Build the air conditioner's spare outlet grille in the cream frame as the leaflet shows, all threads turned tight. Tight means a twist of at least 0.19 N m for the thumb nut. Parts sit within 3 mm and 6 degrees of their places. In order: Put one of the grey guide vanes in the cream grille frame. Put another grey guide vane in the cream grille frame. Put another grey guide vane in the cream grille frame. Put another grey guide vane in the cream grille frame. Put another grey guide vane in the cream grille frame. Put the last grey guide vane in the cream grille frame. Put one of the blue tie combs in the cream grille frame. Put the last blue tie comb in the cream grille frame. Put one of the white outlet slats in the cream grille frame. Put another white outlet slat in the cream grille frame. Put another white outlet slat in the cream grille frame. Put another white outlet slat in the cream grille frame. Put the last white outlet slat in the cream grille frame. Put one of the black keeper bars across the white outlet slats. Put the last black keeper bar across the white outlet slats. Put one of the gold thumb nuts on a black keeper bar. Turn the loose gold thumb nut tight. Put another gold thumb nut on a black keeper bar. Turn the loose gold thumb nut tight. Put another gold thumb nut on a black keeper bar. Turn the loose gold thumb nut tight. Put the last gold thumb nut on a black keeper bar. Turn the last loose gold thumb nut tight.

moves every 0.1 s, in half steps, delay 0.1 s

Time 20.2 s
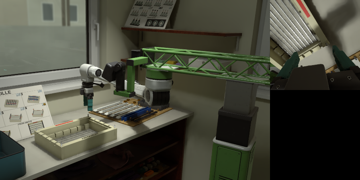C514 R431633656500600500463500593094e500610693

R516504515500504500500e523486510
R532506533500508500460e552472521
R552508557500514500460e589452530
R565512569500520500460
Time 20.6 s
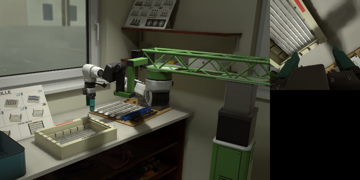C514 R435634660500600500467500594094e505607695

R575516580500522500500
R578520582500522500460
R578520585500524500460
R578522585501524498460
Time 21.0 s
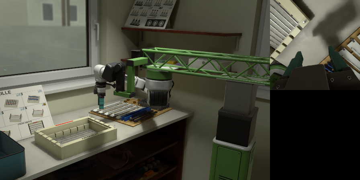C514 R449637675500600500480500598073e526607699

R575522585501522498460
R577524584500522500460e616394492
R577524584500522500468e614382488
R584522590501526498500e595440481
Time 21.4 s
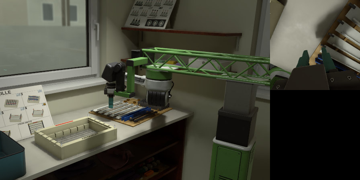C514 R466642695500600500498500600032e547605698

R578528588500524500500
R574524584500522500500
R577524584500522500500e552514480
R577526584500524500500e546512480
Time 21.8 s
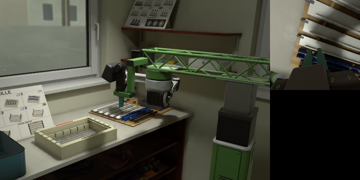C514 R481647711500600500514500599014e564600694

R577524584503524500500e541512481
R577522584503522500500e534512483
R577518584500522500500e526508487
R578520585500524500500e522504489
